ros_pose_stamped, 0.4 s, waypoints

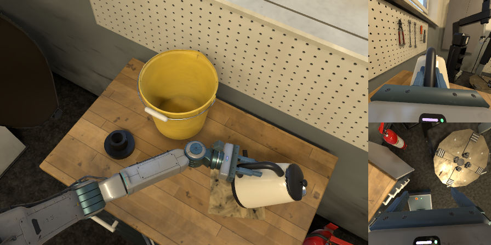R 722 -241 284, 0 0 -100, 0 -100 0, 110. L 746 413 210, 89 -45 -7, -45 -89 -1, 23. Camera 421 68 1251, 11 48 -87, 97 -24 0
right_pose: {position: {x: 0.7223, y: -0.2406, z: 0.2836}, orientation: {x: 1.000, y: 0.000, z: 0.000, w: 0.000}}
right_gripper: {position: 0.1100}
left_pose: {position: {x: 0.7458, y: 0.4127, z: 0.2095}, orientation: {x: 0.711, y: -0.171, z: 0.664, w: 0.156}}
left_gripper: {position: 0.0229}

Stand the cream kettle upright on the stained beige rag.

right_pose: {position: {x: 0.7249, y: -0.2390, z: 0.2823}, orientation: {x: 1.000, y: 0.000, z: 0.000, w: 0.001}}
left_pose: {position: {x: 0.7068, y: 0.4342, z: 0.1746}, orientation: {x: 0.739, y: -0.174, z: 0.633, w: 0.150}}
left_gripper: {position: 0.0000}
